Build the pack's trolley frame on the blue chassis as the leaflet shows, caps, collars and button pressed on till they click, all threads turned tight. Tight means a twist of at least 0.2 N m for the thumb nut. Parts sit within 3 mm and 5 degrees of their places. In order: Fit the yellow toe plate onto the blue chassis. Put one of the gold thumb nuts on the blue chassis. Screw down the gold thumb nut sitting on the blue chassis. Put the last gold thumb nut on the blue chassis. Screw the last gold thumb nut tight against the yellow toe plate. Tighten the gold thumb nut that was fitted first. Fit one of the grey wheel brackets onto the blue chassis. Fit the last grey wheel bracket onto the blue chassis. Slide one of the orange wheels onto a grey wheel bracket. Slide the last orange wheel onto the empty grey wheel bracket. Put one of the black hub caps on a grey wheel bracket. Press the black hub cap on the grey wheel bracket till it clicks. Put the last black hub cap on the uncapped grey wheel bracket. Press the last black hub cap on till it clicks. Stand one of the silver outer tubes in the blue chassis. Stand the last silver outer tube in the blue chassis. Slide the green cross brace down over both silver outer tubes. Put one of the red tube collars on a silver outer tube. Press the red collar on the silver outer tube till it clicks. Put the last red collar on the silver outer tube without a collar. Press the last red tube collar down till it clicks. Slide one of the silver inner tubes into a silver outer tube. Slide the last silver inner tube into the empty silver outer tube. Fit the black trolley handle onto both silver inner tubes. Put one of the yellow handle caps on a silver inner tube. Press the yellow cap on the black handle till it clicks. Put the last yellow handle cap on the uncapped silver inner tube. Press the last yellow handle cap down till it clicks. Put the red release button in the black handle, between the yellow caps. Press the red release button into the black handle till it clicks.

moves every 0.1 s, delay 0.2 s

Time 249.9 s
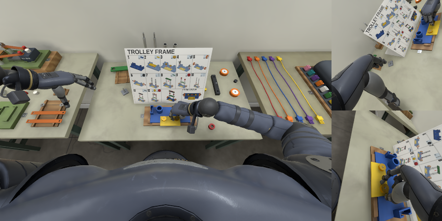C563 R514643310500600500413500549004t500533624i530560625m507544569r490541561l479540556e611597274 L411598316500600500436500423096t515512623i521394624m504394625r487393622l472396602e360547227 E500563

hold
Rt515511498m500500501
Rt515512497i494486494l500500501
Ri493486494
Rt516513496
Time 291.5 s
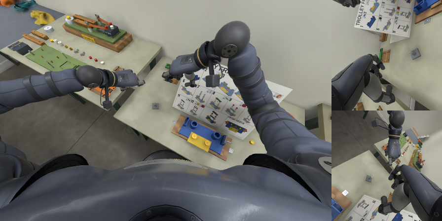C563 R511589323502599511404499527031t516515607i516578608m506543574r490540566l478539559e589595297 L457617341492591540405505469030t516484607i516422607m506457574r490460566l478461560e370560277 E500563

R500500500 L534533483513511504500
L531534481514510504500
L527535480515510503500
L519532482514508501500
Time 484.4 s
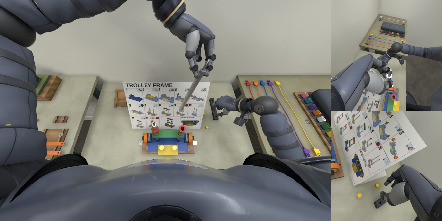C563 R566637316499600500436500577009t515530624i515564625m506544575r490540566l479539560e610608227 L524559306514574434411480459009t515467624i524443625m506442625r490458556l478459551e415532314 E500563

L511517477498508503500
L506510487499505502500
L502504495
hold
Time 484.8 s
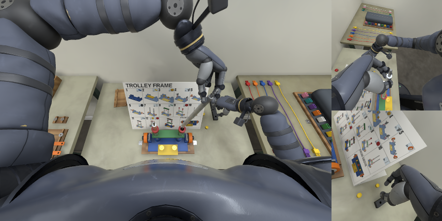C563 R566637316499600500436500577009t515530624i515564625m506544575r490540566l479539560e610608227 L529569293499572430407473474009t515467624i524443625m506442625r490458556l478459551e426535318 E500563

hold
hold
hold
L500501501
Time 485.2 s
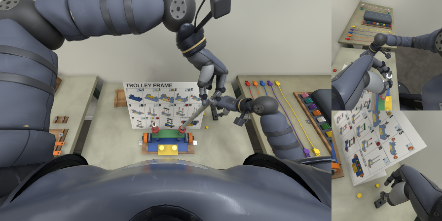C563 R566637316499600500436500577009t515530624i515564625m506544575r490540566l479539560e610608227 L529569292498572430407473475009t515467624i524443625m506442625r490458556l478459551e427535318 E500563

L500503501499500501500
L501505500
L501506500500500501500
L500506500
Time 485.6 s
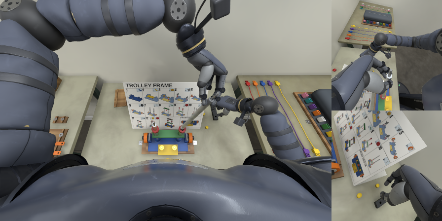C563 R566637316499600500436500577009t515530624i515564625m506544575r490540566l479539560e610608227 L529570292498571430407472475009t515467624i524443625m506442625r490458556l478459551e427536319 E500563

L501504500
L502501501
L503500501
L504500500
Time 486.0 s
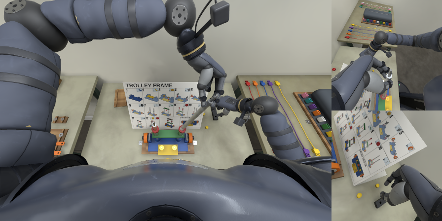C563 R566637316499600500436500577009t515530624i515564625m506544575r490540566l479539560e610608227 L530572292497571430408472475009t515467624i524443625m506442625r490458556l478459551e428537319 E500563

L501500500500500499500
L497499499501500498500
L494499498501500497500
L493499498501500497500
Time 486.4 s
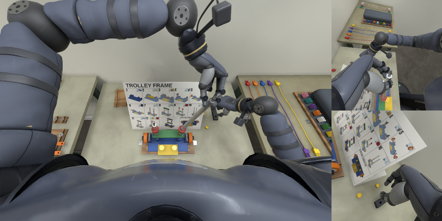C563 R566637316499600500436500577009t515530624i515564625m506544575r490540566l479539560e610608227 L531572293498572430407472475009t515467624i524443625m506442625r490458556l478459551e429537319 E500563

L494499498501500497500
L495499499501500497500
L494500499500500497500
L493500498500500497500
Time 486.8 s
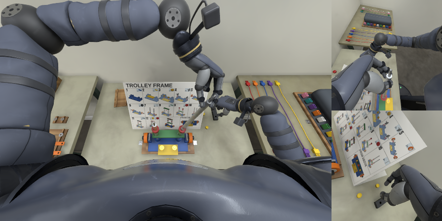C563 R566637316499600500436500577009t515530624i515564625m506544575r490540566l479539560e610608227 L528572292501573431406477474009t515467624i524443625m506442625r490458556l478459551e425538318 E500563

L493499498501500497500
L494499498501500497500
L495500499501500497500
L494501499501500497500
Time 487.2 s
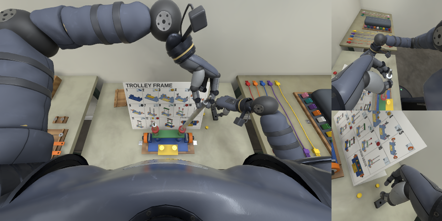C563 R566637316499600500436500577009t515530624i515564625m506544575r490540566l479539560e610608227 L526572291504573432405481474009t515467624i524443625m506442625r490458556l478459551e421540317 E500563

L494500499501500497500
L494500498500500497500
L494500498500500497500
L494501498501500497500e492502497
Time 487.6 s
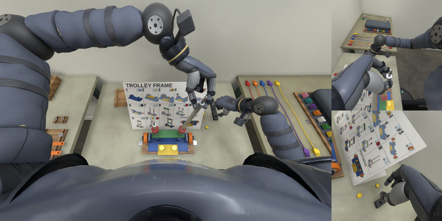C563 R566637316499600500436500577009t515530624i515564625m506544575r490540566l479539560e610608227 L523572291508574433404487474009t515467624i524443625m506442625r490458556l478459551e417542316 E500563

L494501498501500497500e490499496
L494500498501500497500e490502496
Re499500500 L494500498501500497500e492505497
L495501499501500497500
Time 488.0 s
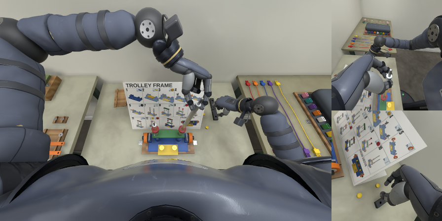C563 R566637316499600500436500577009t515530624i515564625m506544575r490540566l479539560e610608227 L521572290511574434404491474009t515467624i524443625m506442625r490458556l478459551e413542315 E500563

L494502499500500497500
L494503498500500498500
L495502498501500498500
L495502499501500497500
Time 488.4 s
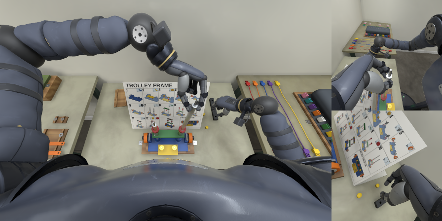C563 R566637316499600500436500577009t515530624i515564625m506544575r490540566l479539560e610608227 L519573290515574435404496473009t515467624i524443625m506442625r490458556l478459551e409545314 E500563

L496502499
L498504499
L499504500
L500503500
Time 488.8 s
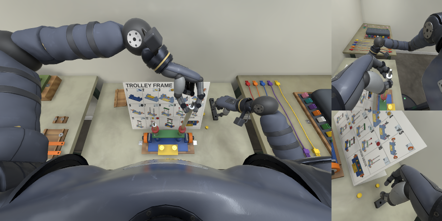C563 R566637316499600500436500577009t515530624i515564625m506544575r490540566l479539560e610608227 L517574289517574435404499473009t515467624i524443625m506442625r490458556l478459551e406547312 E500563

L500501500
hold
hold
L500511500t503485496i499507498r500499500
L500523500
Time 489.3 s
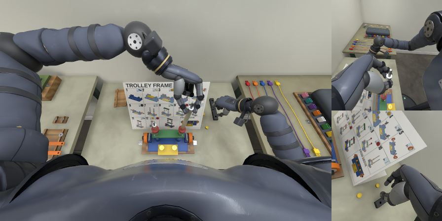C563 R566637316499600500436500577009t515530624i515564625m506544575r490540566l479539560e610608227 L517575289517574435404499473009t515467624i524443625m506442625r490458556l478459551e405548312 E500563

L500529500
L500530500e499513499
L499531500e501512499
L499531500
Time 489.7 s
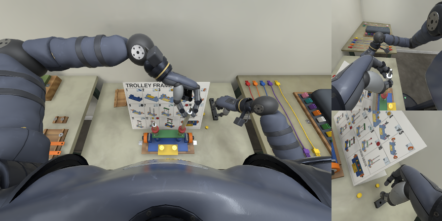C563 R566637316499600500436500577009t515530624i515564625m506544575r490540566l479539560e610608227 L517583289517574435404499474009t515466624i524443626m506442625r490457556l478458551e405553312 E500563

L500531500
L500531500
L500531500
L500529500
